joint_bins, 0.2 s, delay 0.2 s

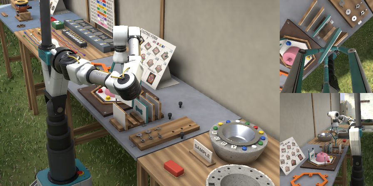R joints 105 80 -73 135 -69 108 47, 281 -277 202, 1 1 -100, -98 -19 -1, 21, tips 0 -11 199, 17 9 199, -18 9 199. Torso joints 312. Base. Camera -640 -1871 1138, 48 74 -47, 84 -55 -1

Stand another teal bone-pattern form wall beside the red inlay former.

131 94 128 122 132 121 105 9 128 128 128 128 128 128 128 128 128 127 128 128 128
